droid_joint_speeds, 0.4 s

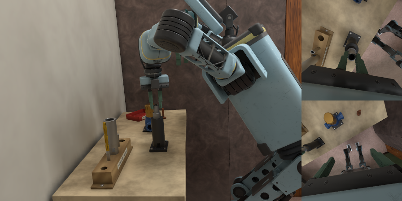R joints 152 20 -80 105 -55 101 -89, 363 -40 327, 0 0 -100, 0 -100 0, 110. L joints -1 128 42 129 117 -74 -3, 388 266 182, 0 1 -100, -88 -48 0, 24. Torso joints 357. Base. Camera -49 1241 445, 42 -88 -22, -91 -41 -8

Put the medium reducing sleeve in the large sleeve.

[0.00, 0.00, 0.00, -0.01, 0.00, 0.01, 0.00, 0.00, 0.04, 0.03, -0.08, 0.01, 0.01, 0.07, 0.74, 1.00, -0.003, 0.000, 0.000, 0.000]
